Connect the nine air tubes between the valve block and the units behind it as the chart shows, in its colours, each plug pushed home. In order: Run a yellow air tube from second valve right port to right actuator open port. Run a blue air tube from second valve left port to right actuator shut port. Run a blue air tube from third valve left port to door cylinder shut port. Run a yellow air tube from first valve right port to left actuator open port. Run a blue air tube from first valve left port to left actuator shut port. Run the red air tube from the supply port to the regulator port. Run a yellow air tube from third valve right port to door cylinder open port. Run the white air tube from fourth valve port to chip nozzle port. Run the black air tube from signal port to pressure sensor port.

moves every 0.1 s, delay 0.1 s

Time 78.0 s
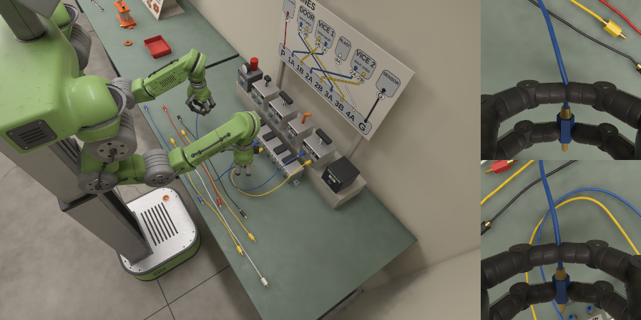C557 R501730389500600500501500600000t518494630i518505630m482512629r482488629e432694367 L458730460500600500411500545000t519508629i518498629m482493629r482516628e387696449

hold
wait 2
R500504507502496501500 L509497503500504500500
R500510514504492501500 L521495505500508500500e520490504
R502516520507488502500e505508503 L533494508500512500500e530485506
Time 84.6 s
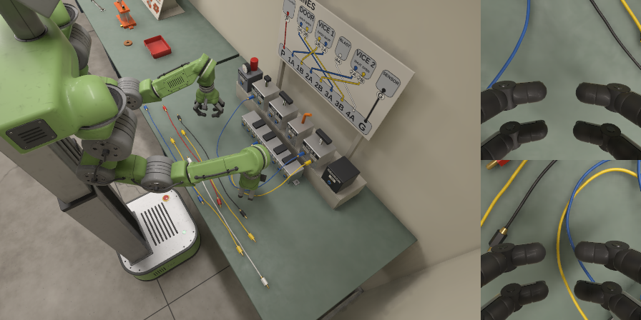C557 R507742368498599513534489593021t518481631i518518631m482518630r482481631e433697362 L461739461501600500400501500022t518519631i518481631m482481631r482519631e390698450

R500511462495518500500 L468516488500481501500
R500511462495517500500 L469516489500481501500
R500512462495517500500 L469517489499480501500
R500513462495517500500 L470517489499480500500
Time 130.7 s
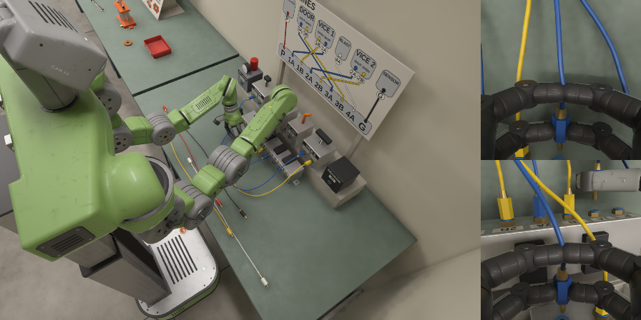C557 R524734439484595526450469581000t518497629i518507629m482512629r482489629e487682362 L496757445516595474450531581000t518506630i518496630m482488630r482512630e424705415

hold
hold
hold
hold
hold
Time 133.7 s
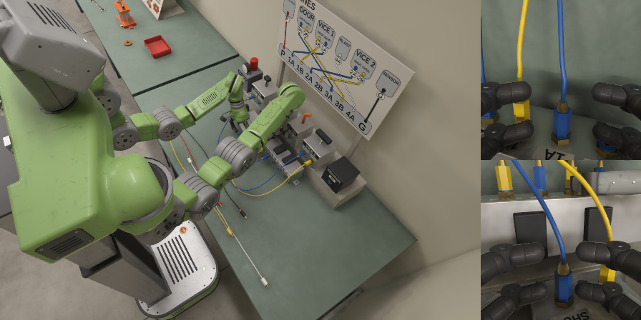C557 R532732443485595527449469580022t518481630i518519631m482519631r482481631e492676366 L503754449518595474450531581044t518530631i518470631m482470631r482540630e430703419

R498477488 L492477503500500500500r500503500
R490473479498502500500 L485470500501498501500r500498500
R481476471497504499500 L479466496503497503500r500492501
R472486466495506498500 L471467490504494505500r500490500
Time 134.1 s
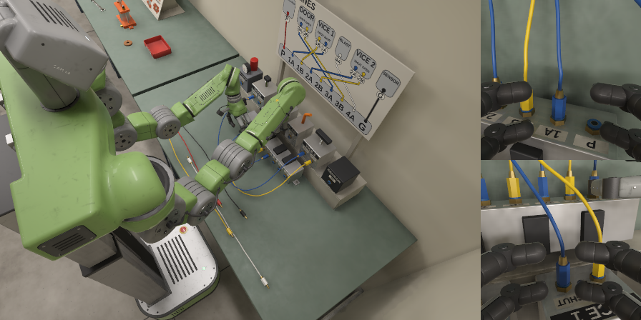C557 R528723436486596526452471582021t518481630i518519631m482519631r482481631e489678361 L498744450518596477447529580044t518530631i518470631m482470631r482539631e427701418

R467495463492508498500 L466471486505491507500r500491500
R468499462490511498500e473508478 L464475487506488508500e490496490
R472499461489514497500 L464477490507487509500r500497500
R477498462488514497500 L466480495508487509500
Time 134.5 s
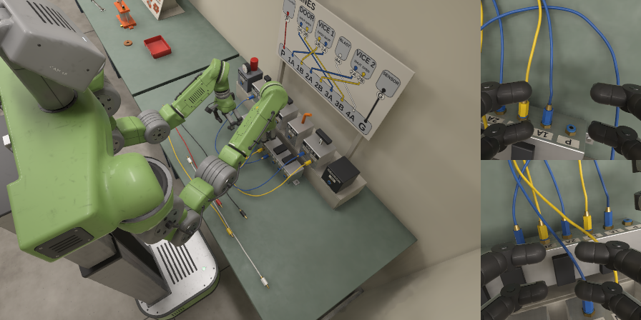C557 R515722419495599515466484593021t518481630i518519631m482519631r482481631e477683351 L482732446510599489431515571044t518530631i518470631m482470631r482531631e419699411

R480498463488514497500 L467483498507487509500
R482497466488514497500 L471485502507488508500
R484497470489512498500 L475488504506490507500
R490498481493507499500 L485493503504494505500
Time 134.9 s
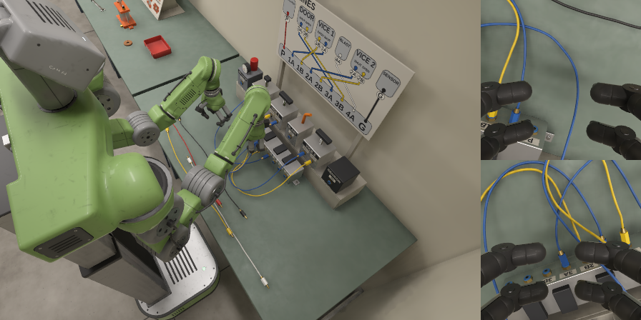C557 R509720407500600503481497598021t518481630i518519631m482519631r482481631e469682344 L472727447503600499421503561044t518530631i518470631m482470631r482530631e412694406

hold
Le500489500
R500500499499500500500
hold
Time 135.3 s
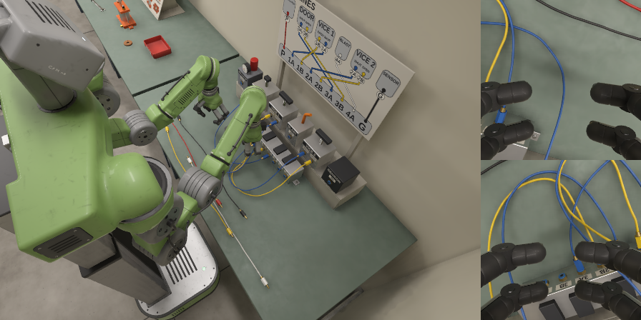C557 R508721405500600500484500599021t518481630i518519631m482519631r482481631e468682343 L470727448500600500420500560044t518530631i518470631m482470631r482530631e412693406

L498499498
Le499491499
Le500491499
Le500491500
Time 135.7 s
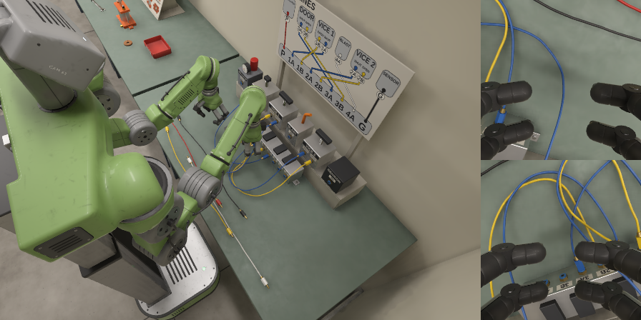C557 R508720405500600500483500599021t518481630i518519631m482519631r482481631e468682343 L470727448500600500420500560044t518530631i518470631m482470631r482530631e411693406

R499500498500501500500 L498500500500499500500t500496500i500503500m500503500r500497500
R495504494500505500500 L492503505500495500500t500491500i500508500m500508500r500491500
R490509489500510500500 L484507512500490500500t500496500i500503500m500503500r500497500
R485514484500514500500 L476511521500485500500t500496498i500508497m500508497r500492497
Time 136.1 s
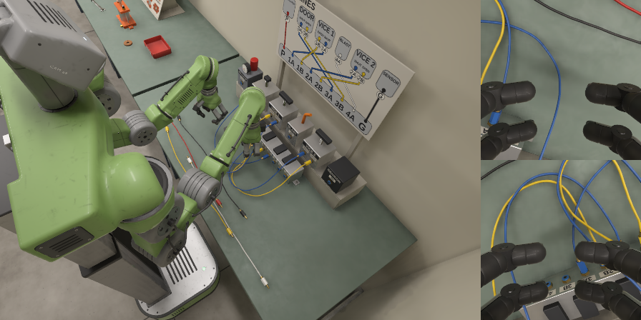C557 R505723403500600500493500600021t518481630i518519631m482519631r482481631e467684341 L466729451500600500415500552033t518524631i518475631m482475631r482525631e410694406

R482517481500517500500 L472513527500482500500t500502500i500502500m500502500r500498500
R481519480500519500500 L469514530500481500500t500499500i500504500m500504500r500495500e494509505
R481519479500520500500 L468515530500480501500t500498500i500503501m500503501r500497501e493504505
R481519479499520501500 L466515529500480501500t500496500i500504500m500504500e493502504
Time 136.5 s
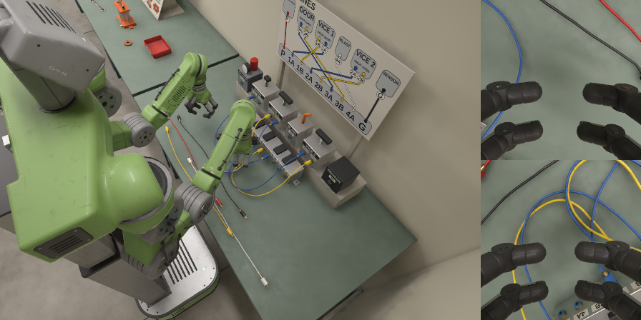C557 R497731395501600501520499598021t518481630i518519631m482519631r482481631e461692333 L454735464500600499404500527027t518522630i518479630m482479630r482520630e408698408

R481519479499520501500e493509490 L465515528501480500500t500496500r500498500e493503504
R481519479500520500500 L463514527501480500500t500496498i500508497m500508497r500492497
R480519478500520500500e485514475 L462515525501480500500t500489494i500518491m500518491r500481490e496504503
R480520478500520500500 L461515524501479501500t500501500i500501500m500501500r500499500
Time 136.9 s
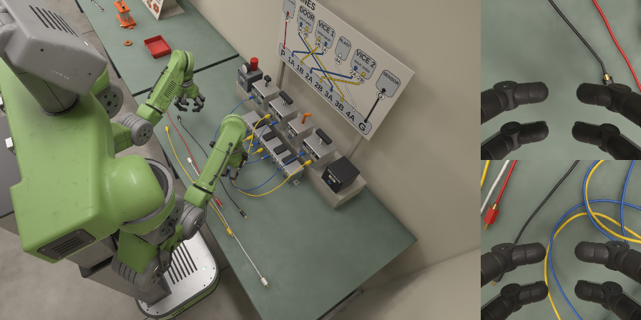C557 R491738387500600500544499590021t518481630i518519631m482519631r482481631e455699323 L441741474501600499400501502012t518516628i518488627m482488627r482512627e404699410

R481519479500520500500e487512476 L460515521501480501500t500502503i500494504m500494504r500507504
R481520479500520500500 L459515519501480501500t500505504r500511506
R480519479500520501500 L460514517501480500500
R481519479500520501500 L461514516501480500500
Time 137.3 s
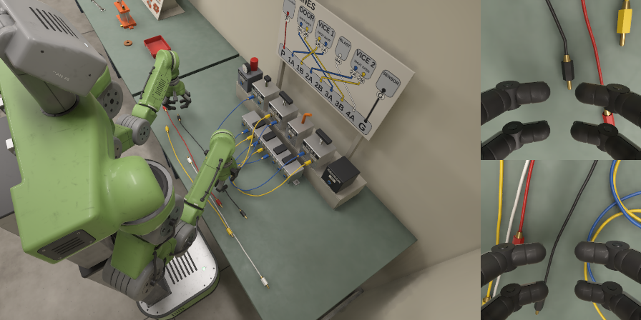C557 R482746378500600501570499571021t518481630i518519631m482519631r482481631e449705313 L422748484501600499405501470020t518518631i518482631m482482631r482518631e402703412

R481519479499519501500 L462514514501481501500i500499500m500499500r500501500
R484516482499516500500 L468512512501483501500
R488512486500512500500 L476509511500487500500
R493507492500507500500 L486505507500493500500
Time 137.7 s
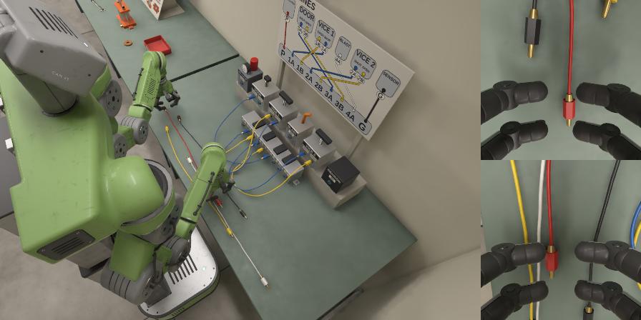C557 R476753372500600500583500555021t518481630i518519631m482519631r482481631e445710305 L411753489501600499414500450021t518519631i518482631m482482631r482519631e399706415

hold
L500499499501500501500
hold
R500501499 L500499499
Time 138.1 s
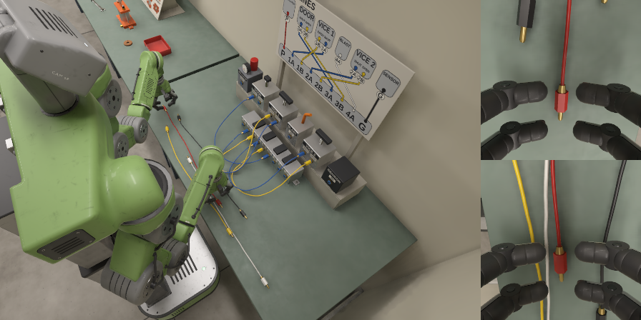C557 R476753372500600500584500555021t518481630i518519631m482519631r482481631e445711304 L410753490500600500414500449021t518519631i518482631m482482631r482519631e399707415

R501510499500499500500
R503519500500498501500
R504522500
R503520500501499500500 L500502499
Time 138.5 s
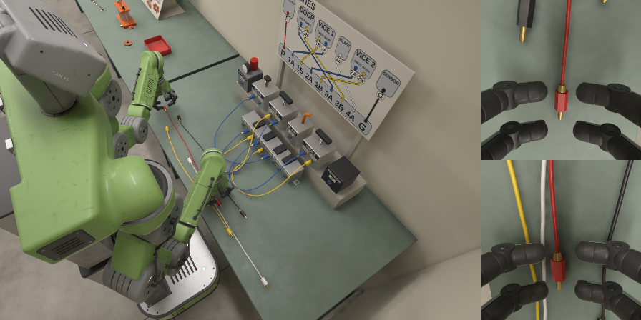C557 R477760372499600500583501556021t518481630i518519631m482519631r482481631e445713305 L410753490500600500414500449021t518519631i518482631m482482631r482519631e399707415

R502514500 L500512498500501500500
R503508501 L499523497501502500500
R504505502 L499527498
R504505502 L499524499
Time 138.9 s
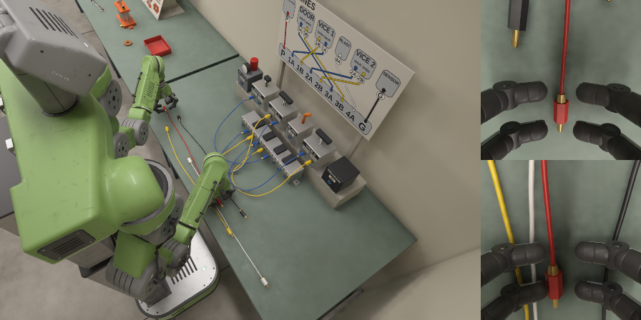C557 R478764373500600500583500556021t518481630i518519631m482519631r482481631e445715305 L410762489500600500413500451021t518519631i518482631m482482631r482519631e399710414

R502505501 L500516499
R501504500e500497500 L500509499
Rr500501500
hold
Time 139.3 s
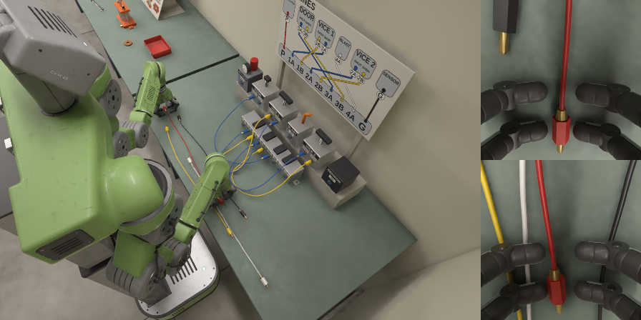C557 R479765373500600501583500556021t518481630i518519630m482519630r482481630e445715305 L410765489500600501413500451020t518518630i518482630m482482631r482518630e399711414

hold
Rt500502500i500497500m500498500r500503500 Lt500497500i500502500m500503500r500497500
Rt500505500i500495500m500495500r500505500 Lt500495500i500505500m500505500r500495500
hold
Ri500495500m500496500r500504500 Lt500497501i500504501m500505501r500496501
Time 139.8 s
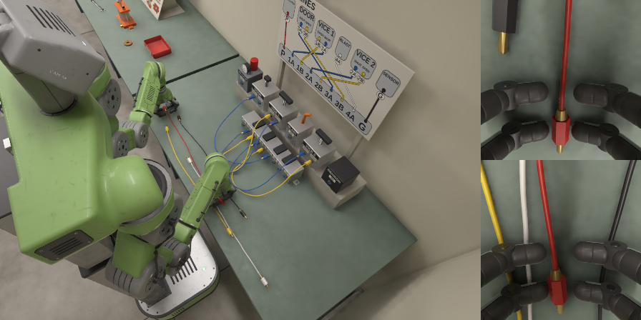C557 R479765373500600501583500556016t518484630i518515630m482516630r482483630e445715305 L410765489500600501413501451014t518515630i518485630m482485630r482515630e399711413

Rt500503500i500495500m500496500r500504500 Lt500498501i500504501m500500501r500500501
Ri500495500m500496500r500504500 Lt500498501i500504501m500499500
Rt500503500i500495500m500501500r500499500 L500503498t500497500i500505500r500501500
Rt500503500i500495500 Lt500497500i500505500
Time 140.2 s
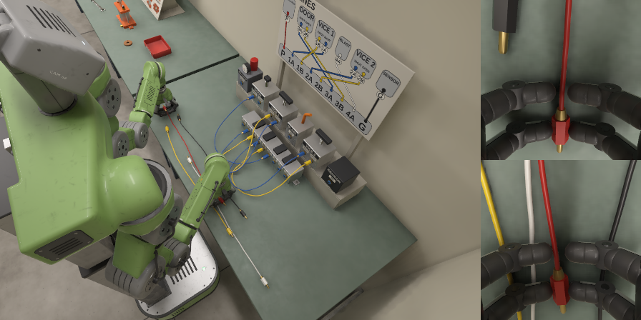C557 R479765373500600501583500556006t518487630i518509630m482513630r482485630e445715305 L410765489500600501413501451005t518511630i518490630m482485631r482514630e399711413

Rt500504500i500495500 Lt500497500i500505500
Ri500495501r500499501 Lt500497500
Rt500504500i500495500 Li500505500
Rt500499500i500495500 Lt500497500
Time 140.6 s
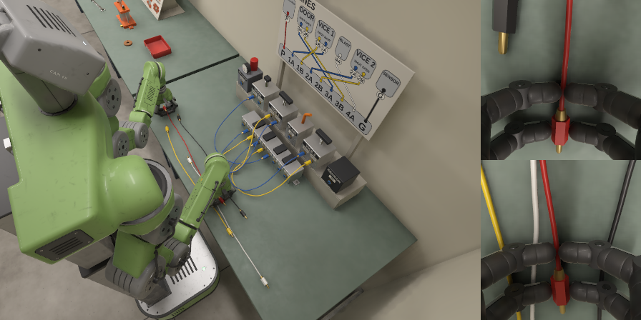C557 R479765374500600501583500556000t518489631i518505631m482515630r482484630e445715305 L410765489500600501413501451000t518509630i518493630m482485630r482515630e399711413

Rt500500499i500498499 Lt500499500i500500501
Rt500508495i500488492m500488494r500512494 Lt500494496i500510493m500511494r500489494
Rt500516490i500479483m500478486r500522486 Lt500487490i500520484m500522486r500478486
Rt500520486i500473476m500473480r500528480 Lt500482486i500527477m500528479r500472479
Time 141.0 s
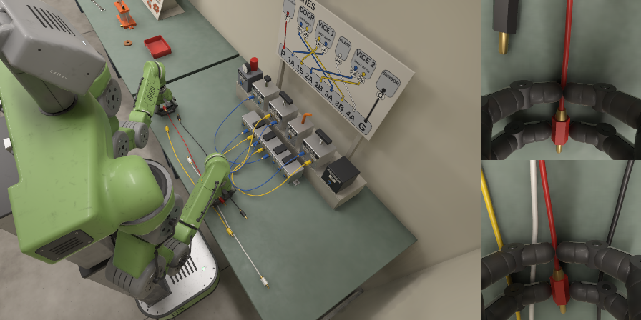C557 R479765373500600501583500556000t518490630i518504630m482511628r482486629e445715305 L410765489500600501413500451000t518508629i518494629m482487629r482512629e399711413

R499501499m500475482r500526481 L500500499i500526479m500526481r500474481
R499497500t500517487i500474478m500477484r500525484 L501493498t500484489i500524481m500525483r500476483
R499490501t500517487i500474478m500476483r500526483 L502483497t500488492i500520486m500522487r500478487
R498481502t500518486m500475482r500526482 L504469498500501500500t501487492i500521485m500522486r500478486
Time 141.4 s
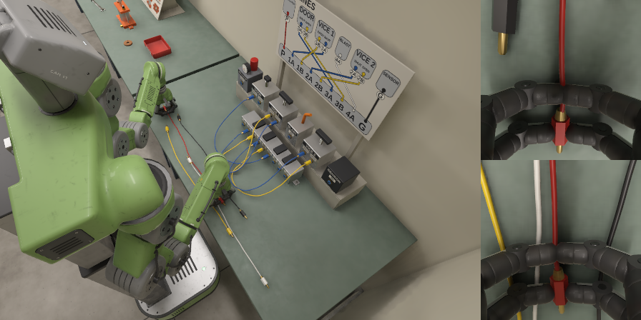C557 R479763374500600500583500556000t518492629i518503629m482511628r482487628e445714306 L410762489500600501413500451000t518505628i518496628m482488628r482512628e399711413

R498474502500499500500i500473477r500526482 L509460497500502500500t501486491i500522484m500523485r500477485
R501468502500497500500 L520460492500505500500t500485489i500523481m500524483r500475483
R507465501500494500500 L532465485499509500500i500524480
R516468499500491500500m500474481 L541476478499512500500t500484488i500525480m500526482r500474482
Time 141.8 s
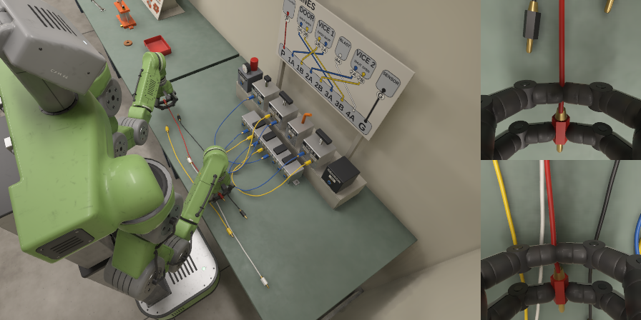C557 R479753375500600501581500559000t518492629i518502629m482511628r482487629e446709308 L416749487500600501411501455000t518506629i518496629m482488629r482512629e401705413

R522475497499487500500r500527481 L546485475499514500500t500484487i500526479m500526481r500474481
R525482496499486500500t501518487 L548491472499514500500t500483487i500526478m500527480r500473480
R526487495500485500500 L547491471499514500500
R527490495500485500500e503495505 L546492470500514500500e506492491
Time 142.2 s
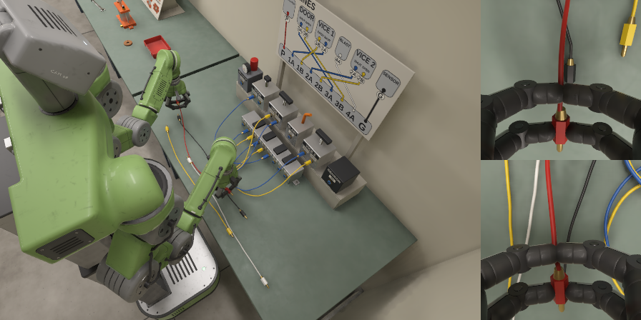C557 R489743374499600500567500574000t519492629i518502629m482511629r482487629e449703312 L437742475499600501403499475000t518506629i518496629m482489629r482512629e404702409

R527491494500485499500 L545492469500514499500
R527491495500486499500 L544492467499513499500
R526491495500486500500 L542492465499513499500
R526491495500485500500 L541491464499514499500
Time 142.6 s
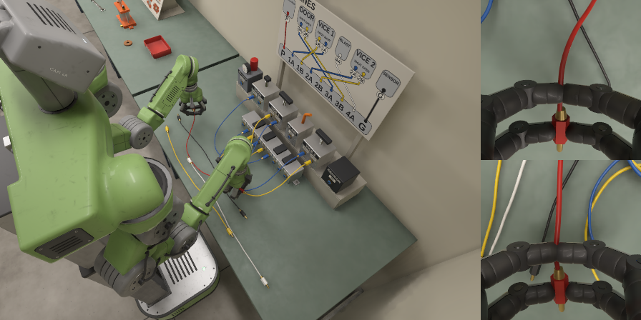C557 R499740372500600500553500585000t519492629i518502629m482511629r482487629e452700316 L453740464499600501400499492000t518506629i518496629m482489629r482512629e407700407

R526491494500485499500 L541491463499514499500
R527491494500485499500 L540491462499514499500
R527491494500486499500 L538492461500514499500
R526490495500486499500e515495509 L537491460500514499500
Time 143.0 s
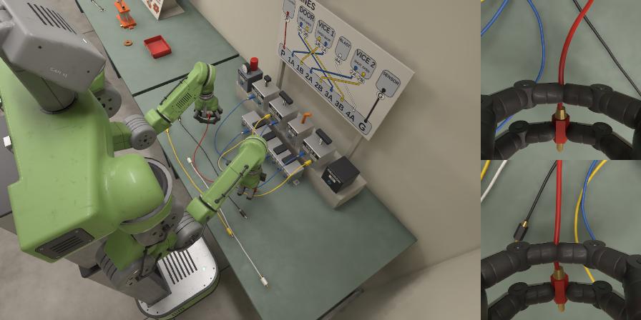C557 R512736370499600500531500595000t519492629i518503629m482511629r482487629e457695320 L471736447499600501401499514000t518506629i518496629m482489629r482512629e411698405

R526491495500485499500 L537490460499515499500
R526491495500485499500 L536490460499515499500
R525491495500486500500e516494508 L535491460499515499500
R522491496500488500500 L532492465499514500500i500527477
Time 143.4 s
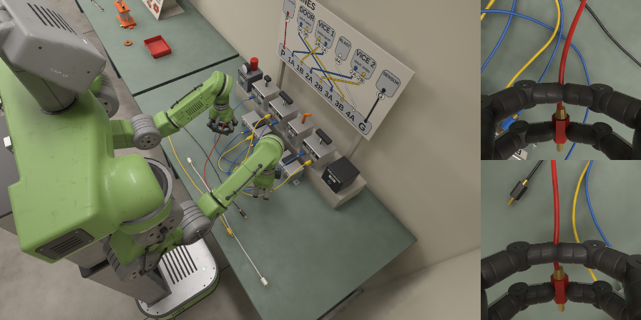C557 R522732368500600500511500599000t519492629i518502629m482511629r482487629e464693323 L486732430500600501406499535000t518506630i518496630m482489629r482512629e418695404

R518493496500490499500e509498504 L528492471499512500500t501482485e519490497
R510496497500494499500e505500502 L517494483500507499500r500472479e512493498
R503498499
R499499500 L499499499t500481485
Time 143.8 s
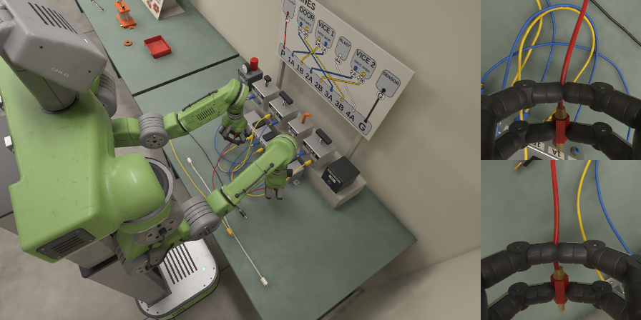C557 R528731366500600500501500600000t519492629i518503629m482511629r482487629e467692325 L494730422499600501411499545000t519507630i518495630m482488630r482512629e424692402

L498499500499500499500
hold
Lm500528479
hold
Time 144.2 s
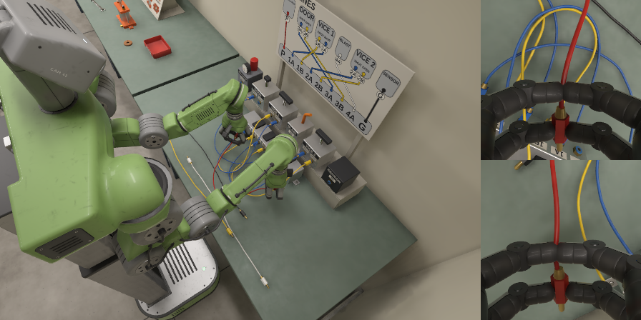C557 R528731367500600500501500600000t519493629i518503629m482511629r482487629e468692325 L494730422500600500411500545000t519507630i518495631m482488630r482512630e423693403

Ri500473477 Li500528475
L499500500
L499500501m500528478
hold
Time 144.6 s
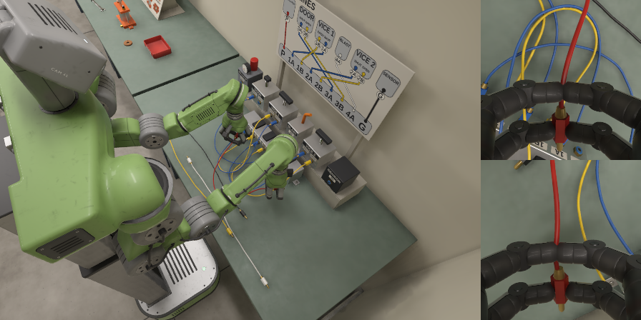C557 R528731367500600500501500600000t519493629i518503629m482511629r482487629e468692325 L494730422500600500411500545000t519507630i518495630m482489630r482512630e424693403

hold
hold
Rt499518486 B500502500
B499509500
B497520500
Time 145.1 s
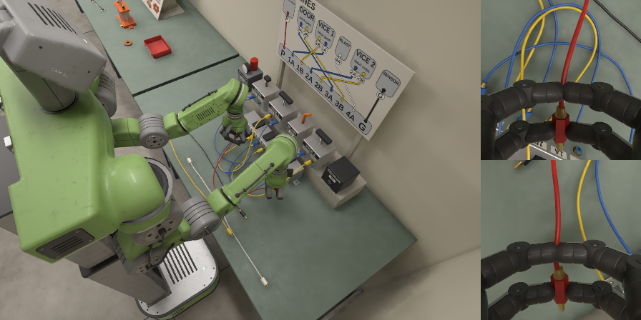C557 R527731368500600500501500600000t518493629i518502629m482511629r482487629e467692326 L493731423500600500411500545000t519507630i518495630m482489630r482512630e423693404

L497500501500500500500 B496531500
B495541500
B494550500
B493557500
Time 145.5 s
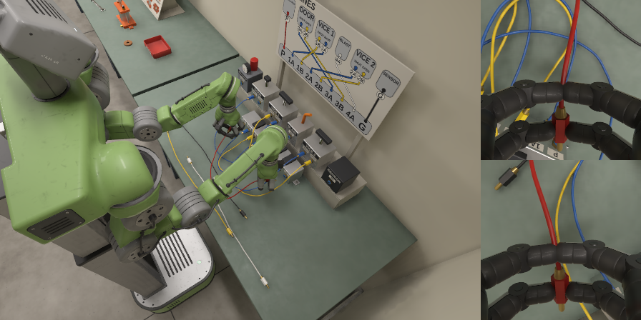C557 R515731382500600500501500600000t518493629i518502629m482511629r482487629e457692338 L482731438500600500411500545000t519507630i518495630m482489630r482512630e413693416

L499499501 B492562500
B492565500
B491566500
B492566500
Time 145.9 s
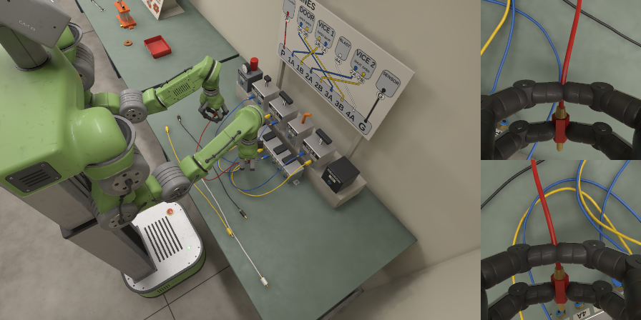C557 R499731403500600500501500600000t518493629i518502629m482511629r482487629e441692358 L465731459500600500411500545000t519507630i518495630m482489630r482512630e397693437

B492563500
B493560500
B493554500
B494547499
